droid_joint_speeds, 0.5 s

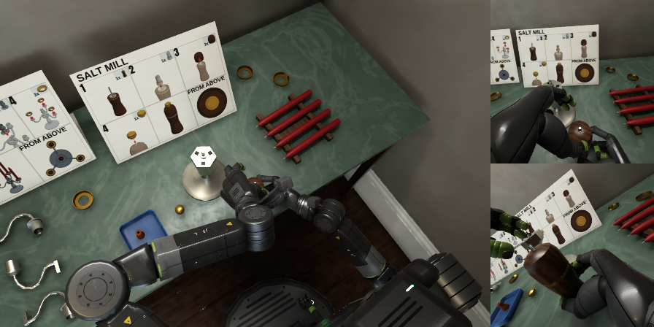R joints -5 10 -12 124 -151 41 -121, 437 -55 61, 32 88 -34, 94 -34 0, 38, tips 16 20 124, 24 72 125, 7 74 125, -10 43 56, -22 42 51. L joints 102 24 -97 125 45 -79 135, 438 -43 189, 18 -51 -84, -96 -28 -3, 65, tips 15 -7 125, 24 -87 126, 6 -86 125, -10 -41 64, -22 -40 57. Torso joints 275. Base. Camera 170 187 1055, 33 -25 -91, -50 -86 6

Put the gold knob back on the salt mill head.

[0.00, 0.00, 0.00, 0.00, 0.00, 0.00, 0.00, 0.76, 0.000, 0.000, 0.000, 0.000, 0.000, 0.000, 0.000, 0.000, 0.000, 0.000, 0.000, 0.000, 0.000, 0.000, 0.000, 0.14, 0.30, -0.06, -0.15, 0.42, 0.00, -0.51, 0.32, 0.000, 0.000, 0.000, 0.000, 0.000, 0.000, 0.000, 0.000, 0.000, 0.000, 0.002, 0.003, -0.001, 0.000, 0.003, 0.000, 0.000, 0.000, 0.000]
